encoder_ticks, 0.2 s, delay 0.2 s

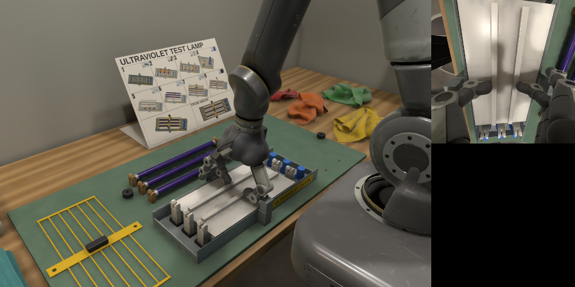R joints 3 16 0 144 -3 16 -4, 400 -15 62, 10 0 -100, 99 -5 10, 46, tips 0 -33 157, 30 95 176, 0 36 165, -30 107 171. Torso joints 800. Base. Camera -7 495 565, 59 -63 -50, -72 -69 1
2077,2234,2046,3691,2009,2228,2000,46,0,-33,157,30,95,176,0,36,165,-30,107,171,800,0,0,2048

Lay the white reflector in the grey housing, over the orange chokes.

2070,2238,2040,3702,2012,2199,2014,49,0,-35,157,30,94,176,0,39,169,-30,108,171,799,0,0,2048
